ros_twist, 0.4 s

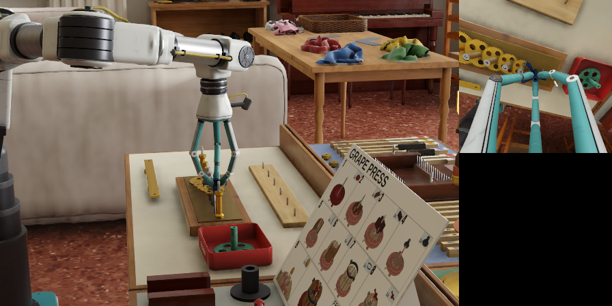R 507 -356 104, 0 0 -100, -35 -94 0, 9, tips 0 -11 199, 10 6 199, -9 5 200. Camera 84 -1964 616, 26 93 -26, 96 -28 -2

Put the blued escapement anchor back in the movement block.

twist: {linear: {x: 0.000, y: 0.000, z: -0.021}, angular: {x: 0.00, y: 0.00, z: 0.00}}
gripper: {position: 0.000}
thumb: {thumb_x: 0.000, thumb_y: -0.012, thumb_z: 0.005}
index: {index_x: 0.013, index_y: 0.008, index_z: 0.005}
middle: {middle_x: -0.014, middle_y: 0.009, middle_z: 0.006}
